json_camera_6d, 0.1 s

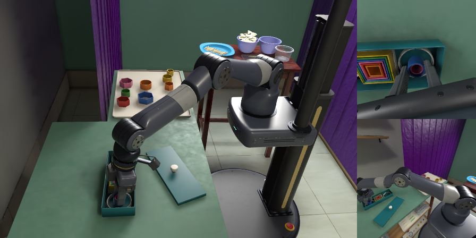R -176 229 927, -21 84 50, 36 54 -76, 33. Base. Camera 754, 6 -83 -56
{"arm": {"position": [-0.176, 0.229, 0.927], "rotation": [0.910, -0.018, 0.414, 0.357, 0.542, -0.761], "gripper": 0.033}, "base": [0.000, 0.000, 0.000]}

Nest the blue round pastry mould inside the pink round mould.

{"arm": {"position": [-0.176, 0.232, 0.930], "rotation": [0.910, -0.018, 0.414, 0.357, 0.542, -0.761], "gripper": 0.024}, "base": [0.000, 0.000, 0.000]}
